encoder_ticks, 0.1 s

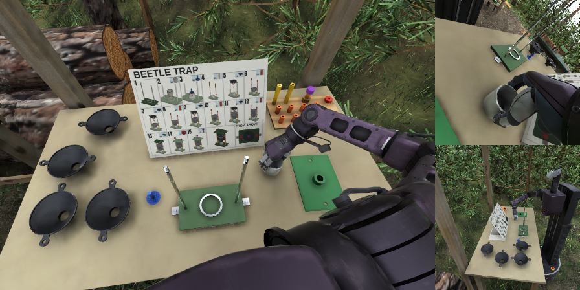R joints 7 70 -30 94 107 -66 -93, 335 -317 41, 1 0 -100, -3 100 0, 51, tips 13 7 104, 20 71 105, 5 70 105, -8 34 56, -18 33 50. Torso joints 664. Base. Camera 115 -30 632, 51 -20 -84, -37 -93 0
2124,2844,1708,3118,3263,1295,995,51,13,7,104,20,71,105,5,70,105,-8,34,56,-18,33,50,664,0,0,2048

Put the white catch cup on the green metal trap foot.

2124,2868,1720,3147,3276,1291,1017,33,14,31,100,19,60,104,5,59,102,-8,34,53,-17,33,48,664,0,0,2048
